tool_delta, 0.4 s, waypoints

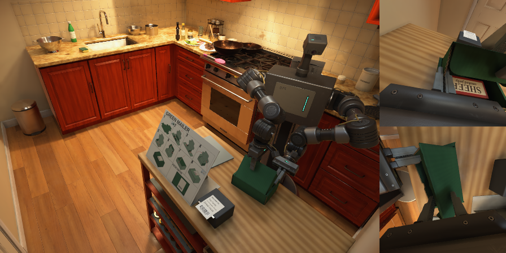R 331 782 789, 1 100 0, -70 0 -72, 38. L 419 830 731, -62 44 -65, -72 0 69, 2. Base. Camera 924, 2 58 81, 100 -3 0

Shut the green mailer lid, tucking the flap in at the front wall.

R500501501500500500499 L499501500500499500516 B500500500
